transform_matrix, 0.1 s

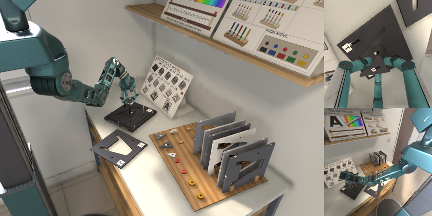R 478 358 972, 2 1 -100, -81 59 -1, 33, tips 0 -25 152, 21 12 152, -23 13 152. Base. Camera 51 -792 1713, 42 72 -55, 87 -50 1
matrix: -0.587 -0.809 0.020 0.478 -0.809 0.587 0.008 0.358 -0.018 -0.012 -1.000 0.972; gripper: 0.033; thumb: 0.000 -0.025 0.152; index: 0.021 0.012 0.152; middle: -0.023 0.013 0.152
base: 0.000 0.000 0.000

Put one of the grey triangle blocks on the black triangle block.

matrix: -0.583 -0.812 0.020 0.478 -0.812 0.584 0.013 0.358 -0.022 -0.009 -1.000 0.965; gripper: 0.019; thumb: 0.000 -0.011 0.146; index: 0.004 0.002 0.144; middle: -0.006 0.000 0.143
